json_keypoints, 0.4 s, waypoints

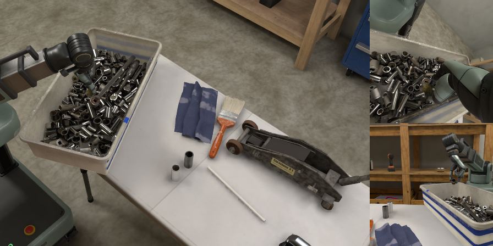R 297 421 941, 37 12 -92, -91 23 -34, 9, tips 15 30 124, 15 65 125, 7 45 63, -10 43 56. Camera 1197 -208 2061, -38 51 -77, 76 65 5
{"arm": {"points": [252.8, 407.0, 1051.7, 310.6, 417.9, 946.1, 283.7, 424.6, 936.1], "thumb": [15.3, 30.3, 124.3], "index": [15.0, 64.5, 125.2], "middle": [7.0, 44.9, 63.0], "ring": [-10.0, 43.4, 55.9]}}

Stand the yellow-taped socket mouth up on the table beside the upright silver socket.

{"arm": {"points": [380.6, 395.8, 1091.1, 454.7, 415.5, 998.3, 440.3, 427.6, 991.5], "thumb": [17.2, 49.3, 118.2], "index": [17.9, 45.8, 118.6], "middle": [6.9, 44.9, 63.0], "ring": [-10.0, 43.5, 55.9]}}
